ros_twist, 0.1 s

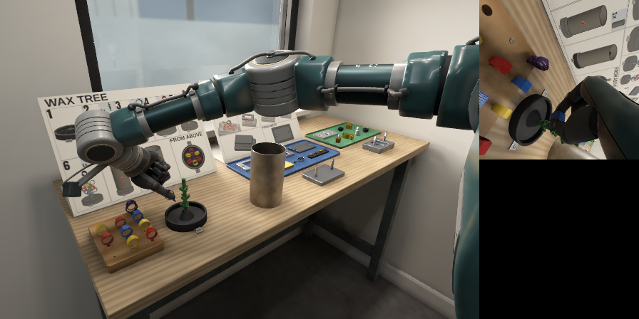R 606 -46 72, -47 -50 -72, 86 -45 -25, 0, tips 15 41 123, 17 52 124, 6 45 63, -10 42 56, -22 42 51. Camera 142 304 414, 55 -73 -41, -79 -61 2

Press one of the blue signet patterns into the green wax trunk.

twist: {linear: {x: 0.000, y: 0.004, z: 0.000}, angular: {x: 0.00, y: 0.00, z: 0.00}}
gripper: {position: 0.000}
thumb: {thumb_x: 0.000, thumb_y: 0.000, thumb_z: 0.000}
index: {index_x: 0.000, index_y: 0.000, index_z: 0.000}
middle: {middle_x: 0.000, middle_y: 0.000, middle_z: 0.000}
ring: {ring_x: 0.003, ring_y: 0.011, ring_z: -0.013}
little: {little_x: 0.000, little_y: 0.000, little_z: 0.000}
